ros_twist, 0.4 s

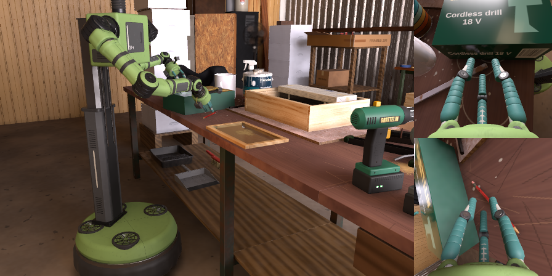R 410 215 626, 9 75 -65, 82 -42 -38, 29. L 130 529 715, 70 -39 -59, -26 -92 29, 38. Camera 997 -1496 993, -32 91 -28, 94 33 -1

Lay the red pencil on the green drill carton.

right_twist: {linear: {x: 0.004, y: 0.020, z: -0.062}, angular: {x: 0.00, y: 0.00, z: 0.00}}
right_gripper: {position: 0.029}
left_twist: {linear: {x: 0.000, y: 0.000, z: 0.000}, angular: {x: 0.00, y: 0.00, z: 0.00}}
left_gripper: {position: 0.038}
